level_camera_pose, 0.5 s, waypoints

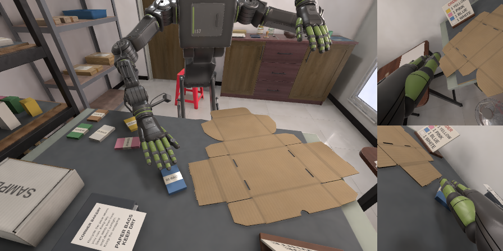R -94 428 391, 14 96 -26, 45 -29 -84, 30, tips 55 104 74, 27 145 95, 4 153 102, -18 145 97, -40 123 85. L 409 159 680, 0 100 0, -8 0 100, 30, tips 56 -104 74, 27 -143 97, 4 -153 102, -18 -145 97, -40 -122 87. Base. Camera 437, 0 61 79, 100 1 0
R476607348514596474545471416030t500500500i500500500m500500500r500500500l500500500 L602540420500600500492500600030t500500500i500500500m500500500r500500500l500500500 B500500500

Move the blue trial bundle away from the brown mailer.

R479608345515595473549469419030m500499500r500499501l500501500 Lr500501501l500499498
